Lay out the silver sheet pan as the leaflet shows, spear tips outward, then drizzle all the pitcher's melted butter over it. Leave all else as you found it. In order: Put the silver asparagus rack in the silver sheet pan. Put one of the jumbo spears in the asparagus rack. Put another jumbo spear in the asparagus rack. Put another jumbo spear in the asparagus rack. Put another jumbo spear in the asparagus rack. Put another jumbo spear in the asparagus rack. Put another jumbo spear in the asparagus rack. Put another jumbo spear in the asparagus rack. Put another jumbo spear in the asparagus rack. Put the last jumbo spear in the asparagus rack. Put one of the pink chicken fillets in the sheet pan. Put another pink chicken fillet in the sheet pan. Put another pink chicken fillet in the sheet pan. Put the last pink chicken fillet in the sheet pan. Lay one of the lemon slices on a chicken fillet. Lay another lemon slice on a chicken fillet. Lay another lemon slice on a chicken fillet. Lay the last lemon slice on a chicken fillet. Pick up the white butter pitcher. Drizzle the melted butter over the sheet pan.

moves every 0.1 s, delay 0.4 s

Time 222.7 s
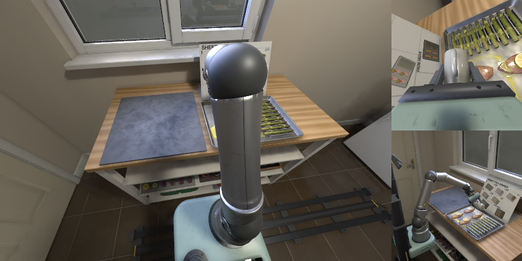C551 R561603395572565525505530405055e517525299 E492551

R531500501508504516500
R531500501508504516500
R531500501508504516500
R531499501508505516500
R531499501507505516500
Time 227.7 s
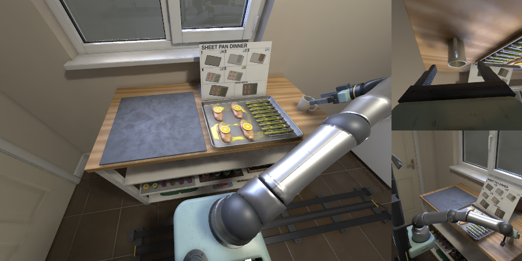C551 R659603389463571559416500446110e605570307 E492551

R500501500
hold
hold
hold
hold
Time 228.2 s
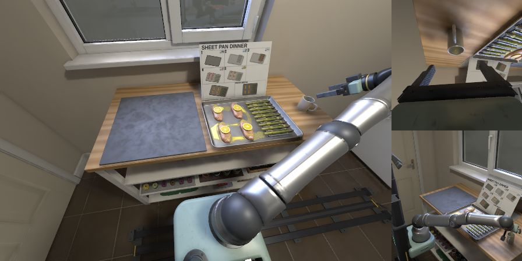C551 R659593388463571559416500446110e608579308 E492551

hold
hold
hold
hold
hold
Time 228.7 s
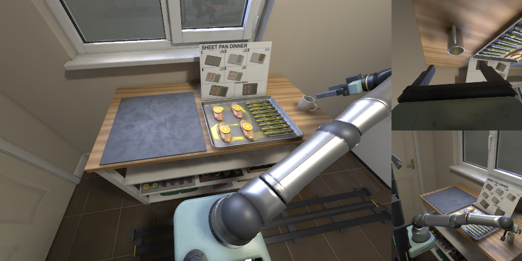C551 R659594388462571559416500446110e608579308 E492551

hold
hold
hold
hold
hold
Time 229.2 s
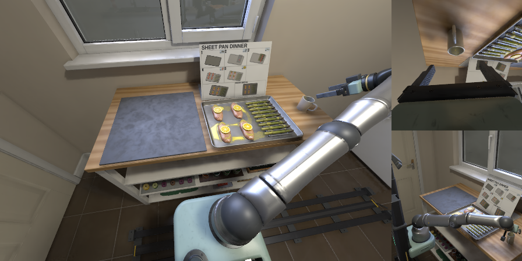C551 R659594388462571559416500446110e608579308 E492551

hold
hold
hold
hold
hold
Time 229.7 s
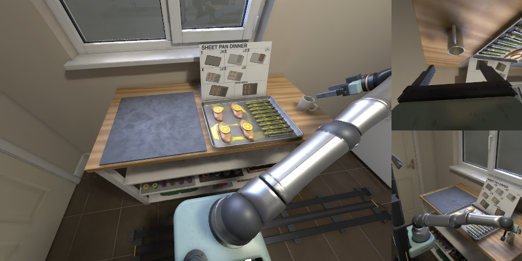C551 R659594388462571559416500446110e608579308 E492551

done
